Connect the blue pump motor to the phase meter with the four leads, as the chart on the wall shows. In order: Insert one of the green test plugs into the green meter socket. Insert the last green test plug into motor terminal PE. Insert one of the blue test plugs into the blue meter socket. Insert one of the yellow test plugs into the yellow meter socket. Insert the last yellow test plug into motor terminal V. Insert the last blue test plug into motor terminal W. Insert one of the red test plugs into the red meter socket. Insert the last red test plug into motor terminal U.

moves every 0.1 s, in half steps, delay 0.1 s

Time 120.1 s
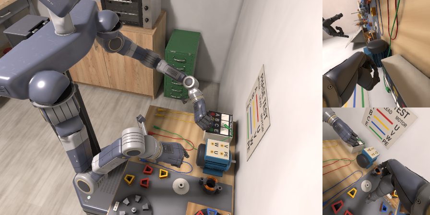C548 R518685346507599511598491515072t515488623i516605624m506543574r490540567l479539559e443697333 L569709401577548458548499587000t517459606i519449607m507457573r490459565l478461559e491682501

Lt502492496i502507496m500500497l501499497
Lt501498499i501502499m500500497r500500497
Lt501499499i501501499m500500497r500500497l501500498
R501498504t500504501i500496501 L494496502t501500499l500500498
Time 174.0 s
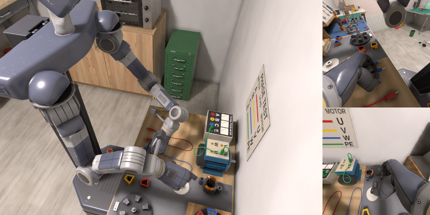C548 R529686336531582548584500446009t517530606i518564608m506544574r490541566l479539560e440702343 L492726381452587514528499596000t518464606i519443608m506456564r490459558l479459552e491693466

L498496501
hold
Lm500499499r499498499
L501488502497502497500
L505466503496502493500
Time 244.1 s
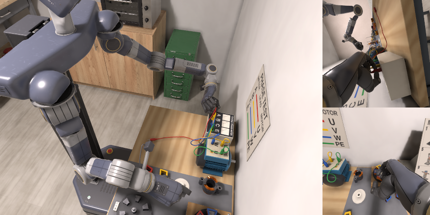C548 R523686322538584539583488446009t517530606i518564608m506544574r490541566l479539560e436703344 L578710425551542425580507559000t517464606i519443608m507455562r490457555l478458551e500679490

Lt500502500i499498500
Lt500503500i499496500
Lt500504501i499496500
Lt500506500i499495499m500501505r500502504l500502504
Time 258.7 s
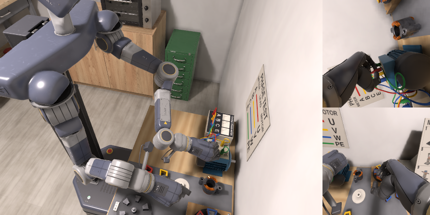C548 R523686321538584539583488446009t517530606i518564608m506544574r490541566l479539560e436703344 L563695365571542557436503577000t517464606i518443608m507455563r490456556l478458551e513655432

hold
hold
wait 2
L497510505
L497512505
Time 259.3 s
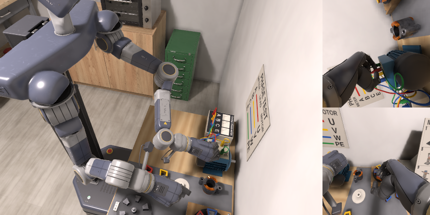C548 R523686321538584539583488446009t517530606i518564608m506544574r490541566l479539560e436703344 L563696365571542557436503577000t517463606i518443608m507455563r490456556l478458551e513656432

hold
L497512505
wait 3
L498508504t502487493i503515491
L498506504t501500500i500501500
L500502506t500502500i500499500
L501500504t500503500i499497500
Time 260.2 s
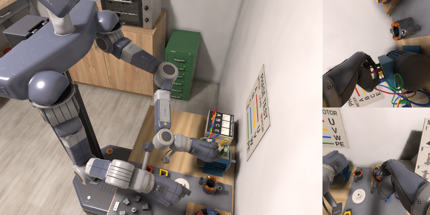C548 R523686321538584539583488446009t517530606i518564608m506544574r490541566l479539560e436703344 L563696365570542557436502577001t517465606i518442609m507455563r490456556l478458551e513656432

Lt500504500i500497499
Lt500505500i499494499m500501503r500501502l500501501
L496500501502500496500t501505501m500501507r500502506l500500503
L490502498504500492500t501502500i500497500m500502507r500501504l500501503
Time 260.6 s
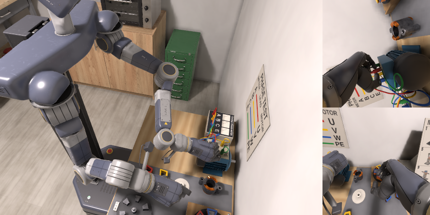C548 R523686321538584539583488446009t517530606i518564608m506544574r490541566l479539560e436703344 L563696365571541558436502577009t517470606i518436608m507456566r490458558l478459552e512656432

L490510495504500489500m500501507r500503504l501502506
L492514496505500488500t500499500m500500505r500501504
L494514500507500489500r500502503l500500503
L497512503505502493500r500500502l500500502
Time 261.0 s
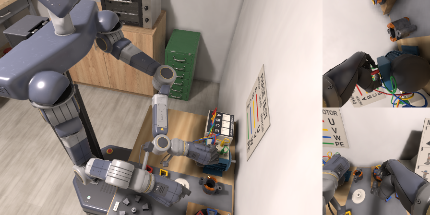C548 R523686321538584539583488446009t517530606i518564608m506544574r490541566l479539560e436703344 L562699364574532559436504577009t517470606i518435608m507457573r490460564l479460558e510658429

L501508504503514497500r500500502
L504502507502526499500e527494545
L504500507500534500500t501500500
L504500507500536500500
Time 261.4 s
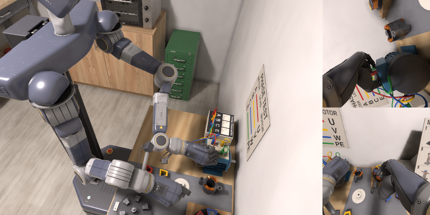C548 R523686321538584539583488446009t517530606i518564608m506544574r490541566l479539560e436703344 L563700364583530546450504587009t516470606i518435608m507456574r490460566l479461559e514657437

L504500507500536500500t502500501
L502500506498536501500t502501501
L501500507497534500500e521484559
L501500507499532498500
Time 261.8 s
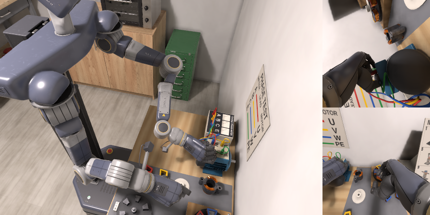C548 R523686321538584539583488446009t517530606i518564608m506544574r490541566l479539560e436703344 L564700364593531522475504597009t517470606i518435608m507456574r490460566l479461559e519655450

L501500504500524500500
L501498504498514501500
L501494502498502504500t503501500
L500488500498488507500
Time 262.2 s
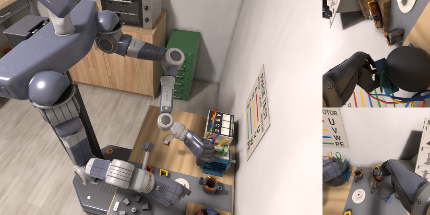C548 R523686322538584539583488446009t517530606i518564608m506544574r490541566l479539560e436703344 L564699364594532512486504599009t518470607i518435608m507456574r490460566l479461559e521653456

L500482500499476511500t502500500
L500480500500470513500t500499500m500500501
L500482500502470514500t499499500
L498488501502472514500t498500500
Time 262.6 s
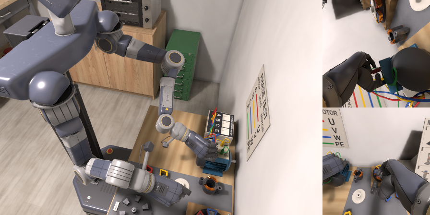C548 R523686321538584539583488446009t517530606i518564608m506544574r490541566l479539560e436703344 L564696364586541530466502594009t519470606i518435608m507457574r490460566l479461559e520652448

L498494504501482507500
Lt499500500
L500498503500498500500
L498498501
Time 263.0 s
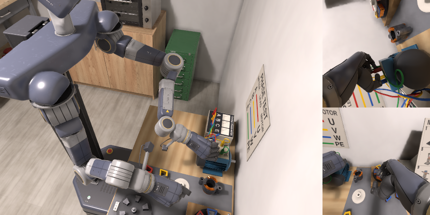C548 R523686321538584539583488446009t517530606i518564608m506544574r490541566l479539560e436703344 L564696365582543538458500591009t518470606i518435608m507457575r490460566l479461559e519652445

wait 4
L498498501
hold
hold
hold
Lt500495500i500505500
hold
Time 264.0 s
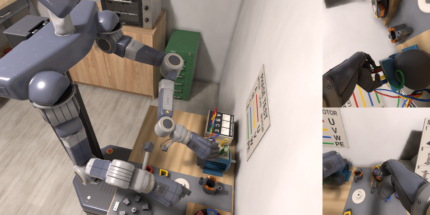C548 R523686321538584539583488446009t517530606i518564608m506544574r490541566l479539560e436703344 L564695364582543538458500591009t518470606i518435608m507457575r490460566l479461559e519652445

Li500505500
Lt500501500i501505500
Lt500503500i501505500
Lt500502500i500501500
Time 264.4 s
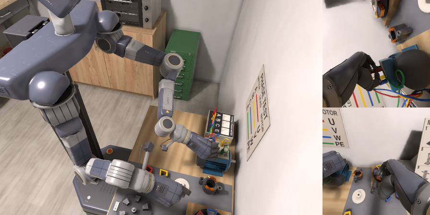C548 R523686321538584539583488446009t517530606i518564608m506544574r490541566l479539560e436703344 L564695364582543538458500591003t518467607i518441608m507457575r490460566l479461559e519652445

Lt501491495i502508494m500500498r500500499l500500499
Lt502480489i503516488m500500497r500500497l500500497
Lt503475484i505521483m500500497l501500497
Lt503478486i504521484m500500497r500500497
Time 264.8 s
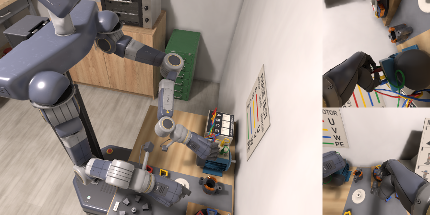C548 R523686321538584539583488446009t517530606i518564608m506544574r490541566l479539560e436703344 L564695364582543538458500591000t518465605i519443607m507456572r490460564l478460557e519652445

L497500503t503476485i505523483m500500497r500500497l501499498e500496497
L497502503m500500497l500499498e500496497
L495506504m500500497r500500497l500500498
L495510504m500500497r500500497l500500498
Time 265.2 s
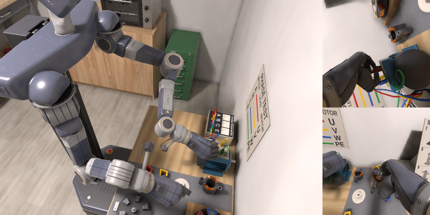C548 R523686321538584539583488446009t517530606i518564608m506544574r490541566l479539560e436703344 L564696365582543538458500591000t517464605i519443607m507456569r490460561l479460555e519652445

L497514505
L495516507m500500497r500499498l500499498
L495520507
L495522507
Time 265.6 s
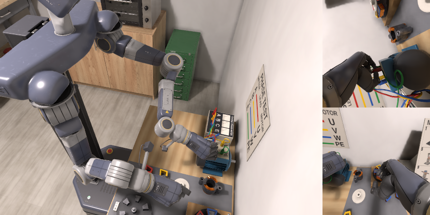C548 R523686321538584539583488446009t517530606i518564608m506544574r490541566l479539560e436703344 L564696365582543537458501591000t516463605i518443607m507456565r490459558l479459552e519652445

L494524508m500499498r499499499l500499499
L495526510
L496518508
L495510507r500499499
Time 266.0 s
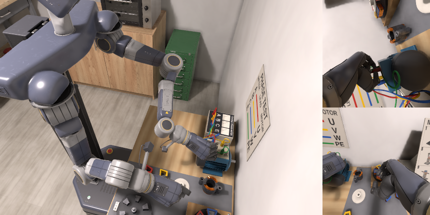C548 R523686321538584539583488446009t517530606i518564608m506544574r490541566l479539560e436703344 L564697365582543537458501591000t516463605i518443608m507455563r490458557l478458551e519653445

L495504504
L497496503
L497494500
L496494501
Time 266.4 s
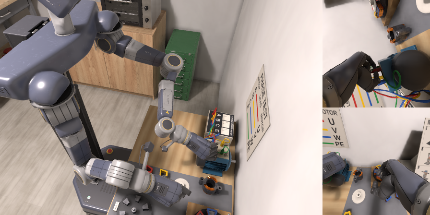C548 R523686321537584539583488446009t517530606i518564608m506544574r490541566l479539560e436703344 L564697365582544538458500591000t517463605i518443608m507455563r490458556l478458551e519653445

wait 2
Lt502482489i504519488r500499500
Lt501493497i502507497r500499500
Lt500501500i500499500r500501500
L497498503t500502500i499498500r500501500
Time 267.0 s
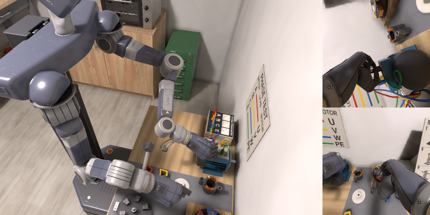C548 R523686321538584539583488446009t517530606i518564608m506544574r490541566l479539560e436703344 L564696365582543538458500591000t517464606i519442608m507455563r490457556l478458551e519652445

Lt500503500i499498499
Lt500504500i500497499
Lt499511500i499489499m500501505r500500503l501502502
Lt499508500m500502507r500501504l500501503
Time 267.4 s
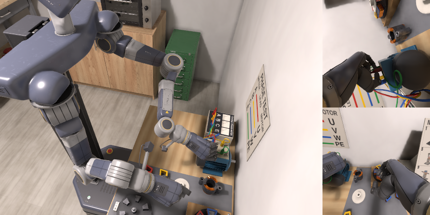C548 R523686321538584539583488446009t517530606i518564608m506544574r490541566l479539560e436703344 L563696365582543538458500591006t517468606i518439608m507455563r490458556l478458551e519652445

Li499493500m500502508r500501507l501502506
Lm500500506l500500504
Li500501500m500499504r500501504l500500502
Lr500500502l500500502
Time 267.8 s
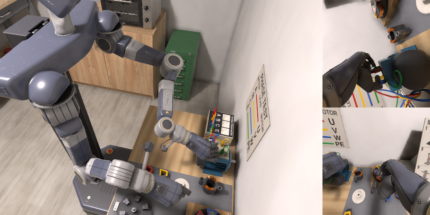C548 R523686321538584539583488446009t517530606i518564608m506544574r490541566l479539560e436703344 L564696365582543538458500591017t516475606i517430608m507457572r490459563l479460557e519652445

Lr500500502
L498500501m499500501
L494498500l500500501
L478488492m500500501r500500501
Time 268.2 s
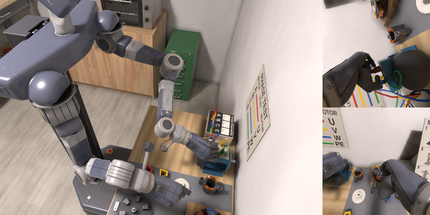C548 R523686321538584539583488446009t517530606i518564608m506544574r490541566l479539560e436703344 L563697364582543538458500591016t516475606i517431607m506457574r490460566l478460558e518653444

L460472487498500501500e500486487
L451438489497502505500e506470492
L448412500496506511500l501501501e513460510
L434428530491512523500e518478550
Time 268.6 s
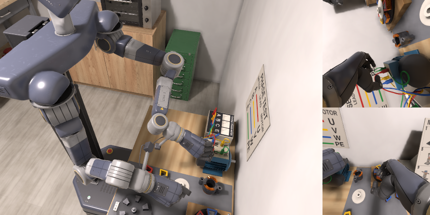C548 R523686321538584539583488446009t517530606i518564608m506544574r490541566l479539560e436703344 L553685362581548535461500592017t516475606i517431607m506456574r490460566l478460559e520647444

L418458561486516536500e520496585
L410480576485518541500e513510599
L411490575487518540500e504518598
L427496559490514532500
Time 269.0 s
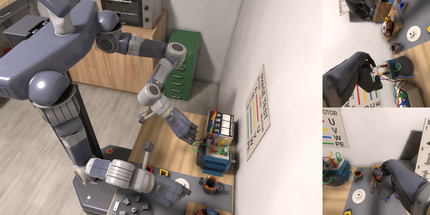C548 R523686322538584539583488446009t517530606i518564608m506544574r490541566l479539560e436703344 L534680375567572518474500596017t516475606i517431607m506456574r490460566l479461560e523648463

L448498541495510522500
L473500520
hold
L498500501501500502500
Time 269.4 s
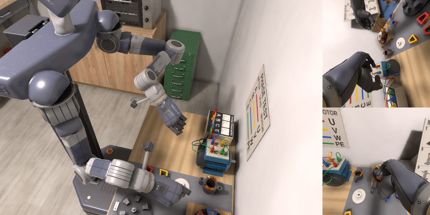C548 R523686322538584539583488446009t517530606i518564608m506544574r490541566l479539560e436703344 L527680380561578513478500598016t516475606i517431607m506456574r490460566l479461560e522650470

L498500501
hold
hold
hold
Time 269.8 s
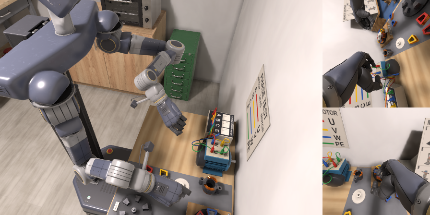C548 R523686322538584539583488446009t517530606i518564608m506544574r490541566l479539560e436703344 L527680380560579514478500598016t516475606i517431607m506456574r490460566l479461560e522650470

hold
hold
hold
hold
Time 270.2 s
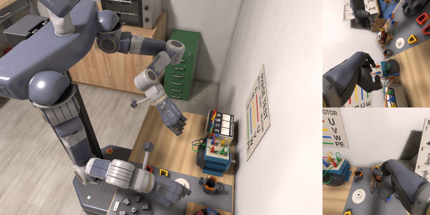C548 R523686322538584539583488446009t517530606i518564608m506544574r490541566l479539560e436703344 L527680380560579514478500598016t516475606i517431607m506456574r490460566l479461560e522650470

hold
hold
hold
hold
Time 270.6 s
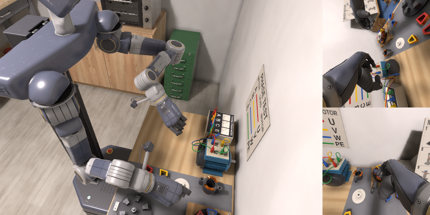C548 R523686322538584539583488446009t517530606i518564608m506544574r490541566l479539560e436703344 L527680380560579514478500598016t516475606i517431607m506456574r490460566l479461560e522650470

done
